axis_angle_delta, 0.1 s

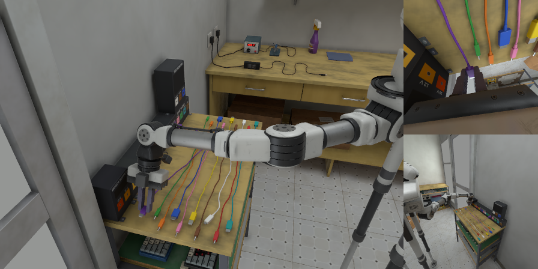R 875 306 49, 2 40 -92, -100 5 -1, 16. Base. Camera 525 847 721, 25 -79 -56, -96 -29 -2

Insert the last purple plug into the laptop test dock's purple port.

position: -1.2 -2.5 3.3; rotation: 0.00 0.00 -1.00 9.8; gripper: 0.0
base: 0.0 0.0 0.0
